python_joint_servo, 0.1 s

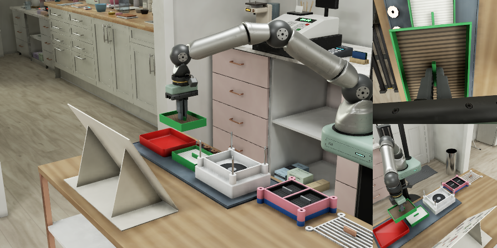R joints 30 49 11 56 -8 76 -111, 647 -281 160, 0 1 -100, 100 0 0, 5. Torso joints 467. Base. Camera 1654 1273 771, -52 -79 -33, -83 56 -2
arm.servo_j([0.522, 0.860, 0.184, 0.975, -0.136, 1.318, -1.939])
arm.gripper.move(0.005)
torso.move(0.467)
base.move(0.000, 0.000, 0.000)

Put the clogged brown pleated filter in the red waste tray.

arm.servo_j([0.575, 0.958, 0.181, 0.856, -0.144, 1.340, -2.018])
arm.gripper.move(0.000)
